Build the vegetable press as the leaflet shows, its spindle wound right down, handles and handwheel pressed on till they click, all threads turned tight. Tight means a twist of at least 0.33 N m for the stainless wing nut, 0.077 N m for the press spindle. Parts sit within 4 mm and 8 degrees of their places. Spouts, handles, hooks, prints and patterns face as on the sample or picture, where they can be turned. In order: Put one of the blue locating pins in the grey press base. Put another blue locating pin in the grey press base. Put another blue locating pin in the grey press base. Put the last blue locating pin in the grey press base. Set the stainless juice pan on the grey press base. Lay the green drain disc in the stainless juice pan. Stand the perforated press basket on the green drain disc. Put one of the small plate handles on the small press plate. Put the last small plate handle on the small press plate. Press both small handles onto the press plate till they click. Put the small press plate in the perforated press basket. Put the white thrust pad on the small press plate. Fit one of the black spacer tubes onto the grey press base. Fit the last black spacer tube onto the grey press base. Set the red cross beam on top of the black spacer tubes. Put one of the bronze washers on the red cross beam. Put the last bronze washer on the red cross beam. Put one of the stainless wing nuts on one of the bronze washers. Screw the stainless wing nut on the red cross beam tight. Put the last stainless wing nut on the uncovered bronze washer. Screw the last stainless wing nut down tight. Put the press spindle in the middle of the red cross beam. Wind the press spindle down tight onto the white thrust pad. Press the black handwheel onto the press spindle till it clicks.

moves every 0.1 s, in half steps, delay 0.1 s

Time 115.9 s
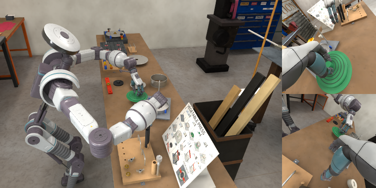C533 R516747561500600499469501595107t521494653i530621655m506621654e455702455 L501756652498600500432499573025t522465653i530420655m506420655e406711753

L603494449500488497500e586502439
L603496449500488497500e583502434
L602498450500488497500e577500433
L594504453500490497500e567500435
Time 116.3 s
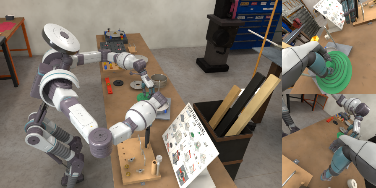C533 R516747561500600499469501595107t521494653i530621655m506621654e455702455 L522754642498600500426499567025t522465653i530420655m506420655e425711740

L579512459500492497500e554502445
L552518473499494496500e532508462
L525520487e511510485
L506514498
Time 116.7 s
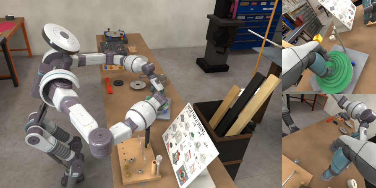C533 R517747561500600500469501595107t521494653i530621655m506621654e455702455 L539757633499600500422499563024t522465653i530420655m506420655e437712728

hold
hold
L500498500
hold
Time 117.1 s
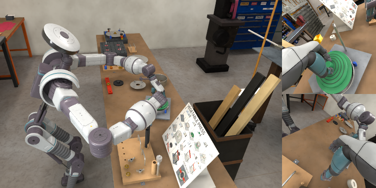C533 R516747561500600500469501595107t521494653i530621655m506621654e455702455 L540759633500600500422500562024t522465653i530420655m506420655e437713727

hold
L498502501
L497506502
L497506502
